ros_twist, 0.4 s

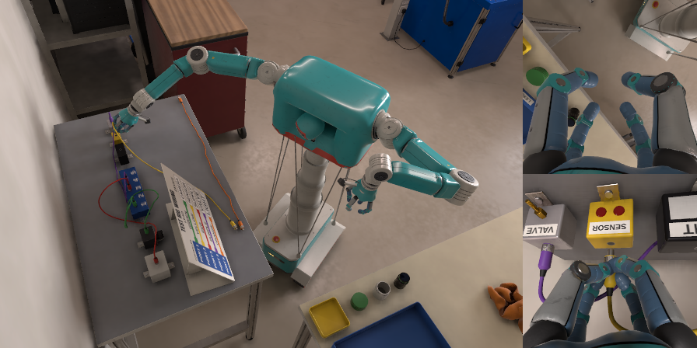R 506 -764 92, 48 -45 -75, 88 22 43, 4, tips 0 -2 121, 6 0 123, 0 15 122, -14 0 122. L 344 307 271, 6 -11 -99, -29 -95 9, 39, tips 0 26 123, 26 0 123, 0 -26 123, -26 0 123. Base. Camera 1212 445 1419, -53 -32 -78, -58 81 6

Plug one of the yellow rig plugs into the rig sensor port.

right_twist: {linear: {x: 0.003, y: -0.001, z: -0.015}, angular: {x: -0.02, y: -0.03, z: 0.00}}
right_gripper: {position: 0.000}
right_thumb: {thumb_x: 0.000, thumb_y: 0.000, thumb_z: 0.000}
right_index: {index_x: 0.000, index_y: 0.000, index_z: 0.000}
right_middle: {middle_x: 0.000, middle_y: 0.000, middle_z: 0.000}
right_ring: {ring_x: 0.000, ring_y: 0.000, ring_z: 0.000}
left_twist: {linear: {x: 0.000, y: 0.000, z: 0.000}, angular: {x: 0.00, y: 0.00, z: 0.00}}
left_gripper: {position: 0.039}
left_thumb: {thumb_x: 0.000, thumb_y: 0.000, thumb_z: 0.000}
left_index: {index_x: 0.000, index_y: 0.000, index_z: 0.000}
left_middle: {middle_x: 0.000, middle_y: 0.000, middle_z: 0.000}
left_ring: {ring_x: 0.000, ring_y: 0.000, ring_z: 0.000}
cmd_vel: {linear: {x: 0.000, y: 0.000}, angular: {z: 0.000}}
